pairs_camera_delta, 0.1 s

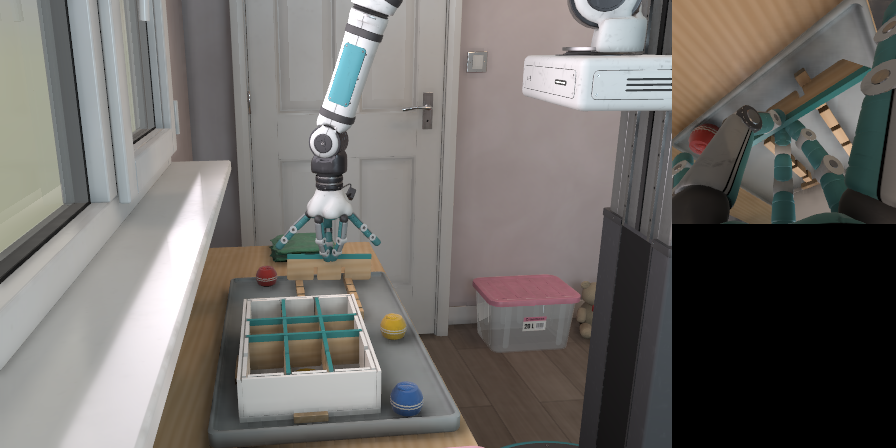R -13 66 1395, 1 96 27, 11 27 -96, 2, tips 0 -11 147, 111 -36 131, 6 6 148, -6 6 149, -111 -36 131. Base. Camera 1256, -1 -96 -27

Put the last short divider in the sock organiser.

position x=-1 y=-37 z=-15 grip=+22 thumb thumb_x=+0 thumb_y=+29 thumb_z=-24 index index_x=-6 index_y=+2 index_z=+5 middle middle_x=-19 middle_y=-24 middle_z=-23 ring ring_x=+17 ring_y=-21 ring_z=-24 little little_x=+6 little_y=+2 little_z=+5 | base forward=+0 left=+0 turn_left=+0.0
